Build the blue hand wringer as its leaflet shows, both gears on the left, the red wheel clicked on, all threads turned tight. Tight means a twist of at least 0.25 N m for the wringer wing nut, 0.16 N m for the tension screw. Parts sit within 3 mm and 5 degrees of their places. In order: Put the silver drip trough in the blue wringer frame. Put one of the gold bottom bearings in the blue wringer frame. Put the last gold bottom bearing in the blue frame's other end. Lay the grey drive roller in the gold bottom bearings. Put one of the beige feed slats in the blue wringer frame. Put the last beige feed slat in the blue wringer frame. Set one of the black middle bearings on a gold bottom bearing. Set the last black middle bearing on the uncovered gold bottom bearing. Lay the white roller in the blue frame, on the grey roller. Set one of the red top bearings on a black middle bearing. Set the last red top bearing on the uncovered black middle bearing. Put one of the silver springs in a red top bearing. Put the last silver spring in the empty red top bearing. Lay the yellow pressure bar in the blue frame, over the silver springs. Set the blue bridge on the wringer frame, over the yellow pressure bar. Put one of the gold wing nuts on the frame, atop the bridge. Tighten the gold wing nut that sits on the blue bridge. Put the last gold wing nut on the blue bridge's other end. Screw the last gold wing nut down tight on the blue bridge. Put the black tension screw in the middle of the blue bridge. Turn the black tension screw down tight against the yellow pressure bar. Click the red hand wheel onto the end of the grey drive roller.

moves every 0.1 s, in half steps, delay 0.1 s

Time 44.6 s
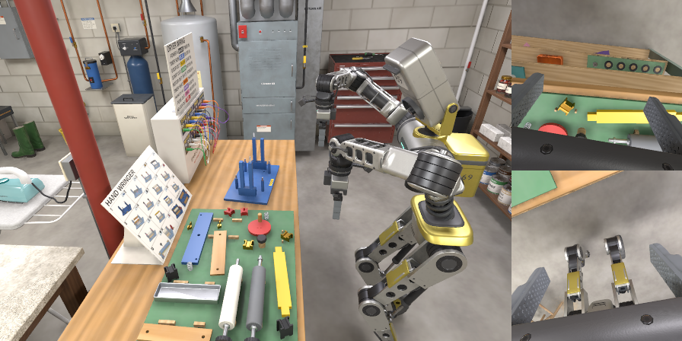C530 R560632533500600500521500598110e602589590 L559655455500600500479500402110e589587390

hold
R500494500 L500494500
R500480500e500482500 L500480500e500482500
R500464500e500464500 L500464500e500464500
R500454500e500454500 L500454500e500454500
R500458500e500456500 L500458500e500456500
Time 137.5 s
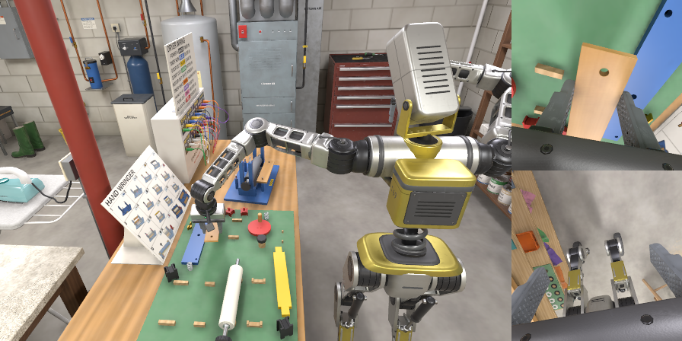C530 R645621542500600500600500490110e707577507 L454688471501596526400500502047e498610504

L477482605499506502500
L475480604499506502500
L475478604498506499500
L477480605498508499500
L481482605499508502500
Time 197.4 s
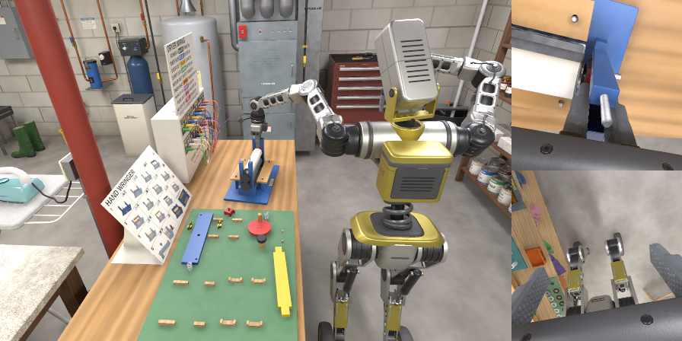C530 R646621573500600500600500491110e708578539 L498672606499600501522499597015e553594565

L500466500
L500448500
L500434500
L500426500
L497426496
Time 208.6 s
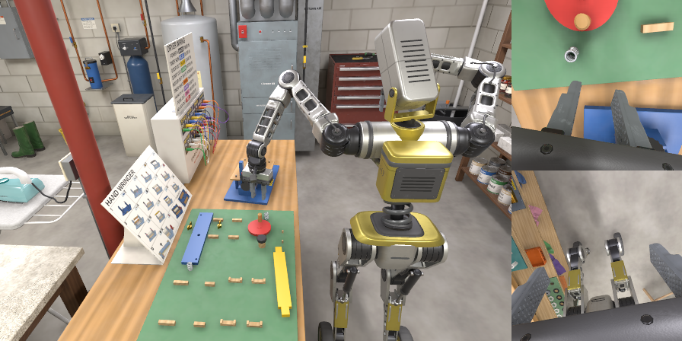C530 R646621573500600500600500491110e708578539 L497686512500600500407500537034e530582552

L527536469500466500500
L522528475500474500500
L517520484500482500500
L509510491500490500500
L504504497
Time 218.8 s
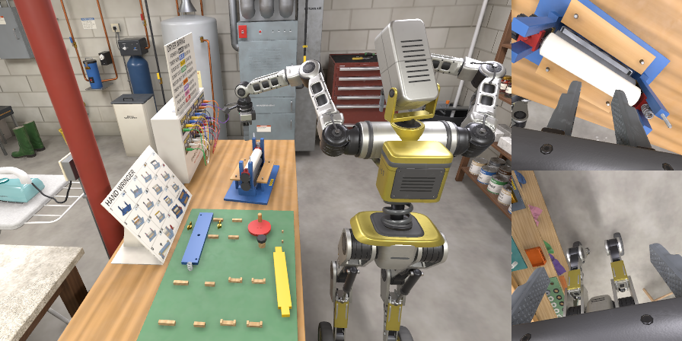C530 R646621573500600500600500491110e708578539 L483648573501600500485500599034e551574555

L460528404498466499500
L460532404497464501500e457500487
L461536407499464502500
L461538407500464500500
L462542408500464500500
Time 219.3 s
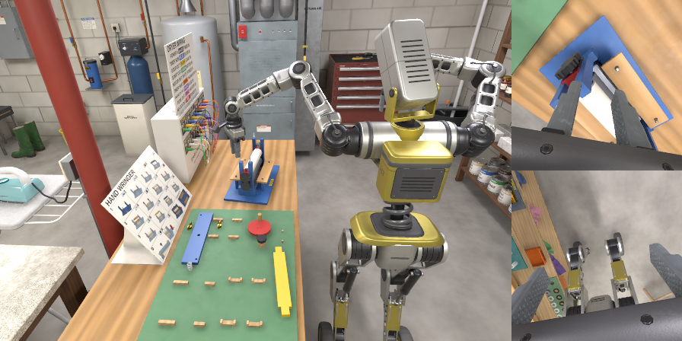C530 R646621573500600500600500491110e708578539 L471657545501600500450500587034e537574551

L461544410499464502500
L461544410499464502500
L461544410500464500500
L460546412500464500500
L460546412500464500500
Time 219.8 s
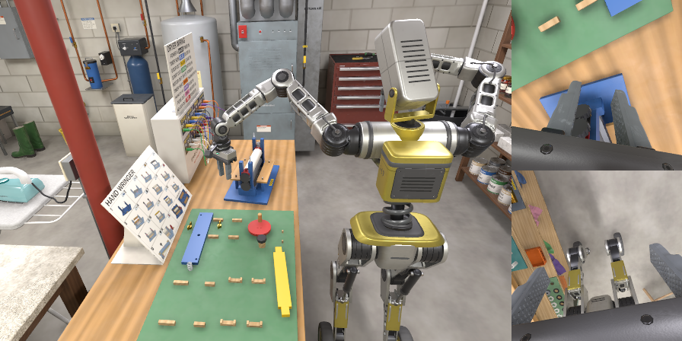C530 R646621573500600500600500491110e708578539 L462668523501600501426500568034e523579546

L461546410497464501500
L461546410497466501500
L462546413500466500500
L463546411500468500500
L461546410499468502500
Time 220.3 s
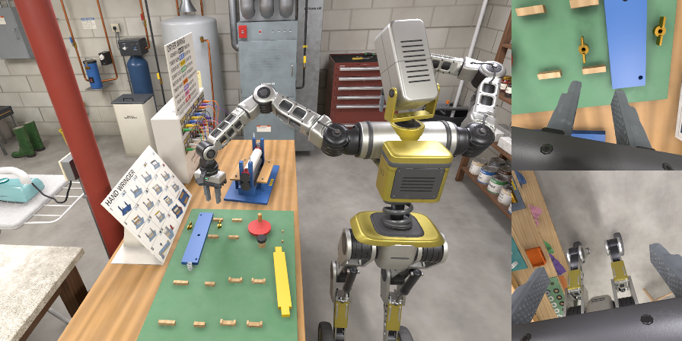C530 R646621573500600500600500491110e708578539 L450682496501600500407501537034e503592531

L461546410499468502500
L462544413499470502500
L464542418499474502500
L472534433499480502500
L479524453502484501500
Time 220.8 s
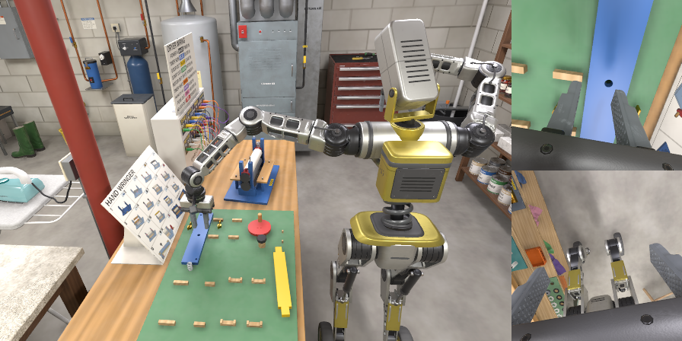C530 R646621573500600500600500491110e708578539 L442692475501600500401501514034e493604517

L488512476
L496504491499498502500
hold
hold
hold
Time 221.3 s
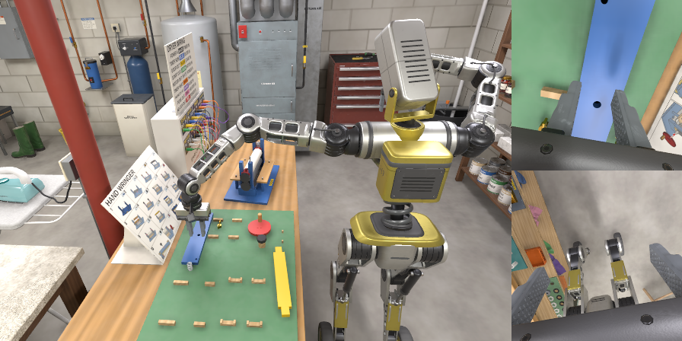C530 R646621573500600500600500491110e708578539 L439695470500600500400500509034e491608510

B494500500
B480500500
B464500500
B452500500
B447500500
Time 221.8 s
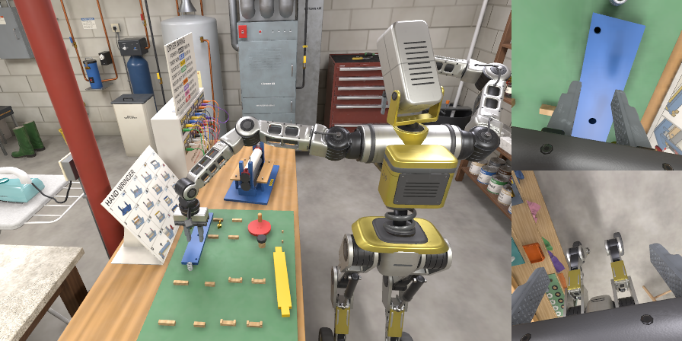C530 R645621563500600500600500491110e708578531 L439695460500600500400500509034e490608503

B450500500
B460500500
B475500500
hold
hold
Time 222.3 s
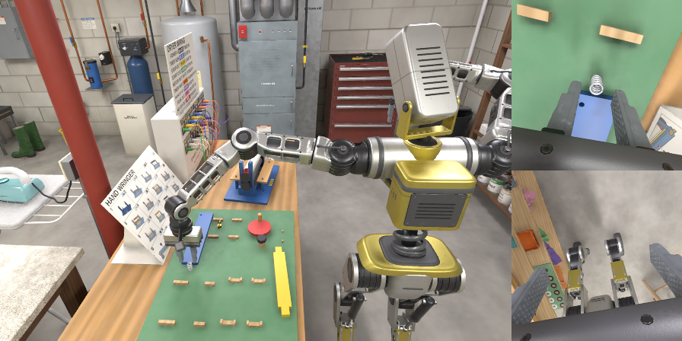C530 R643620541500600500600500491110e706578508 L437695438500600500400500509034e488608479

hold
hold
hold
hold
hold
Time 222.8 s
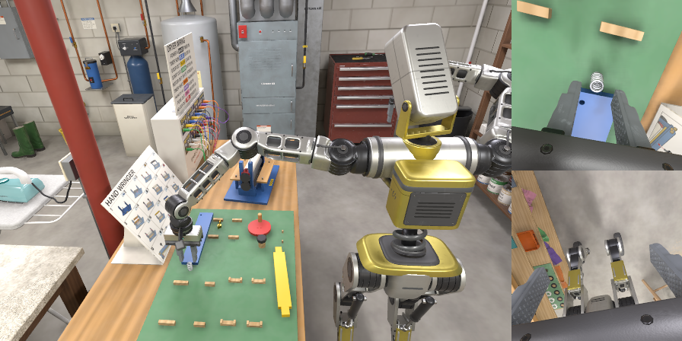C530 R643621543500600500600500491110e706578508 L437695440500600500400500509034e488608480

L500518500
L499534497
L501538498
L500528500
L499514502
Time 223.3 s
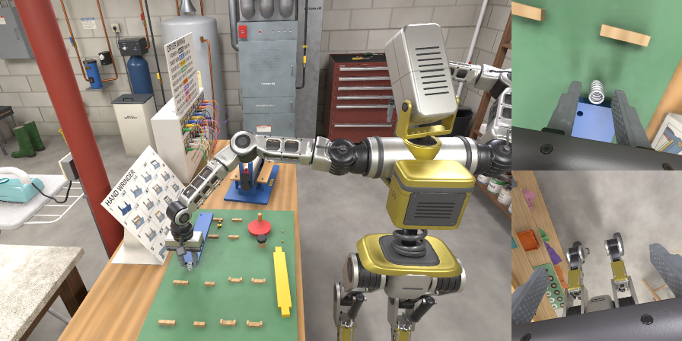C530 R643621543500600500600500491110e706578508 L437702439500600500400500509034e487610476

hold
L500502500
hold
hold
hold
L500498500500500500473
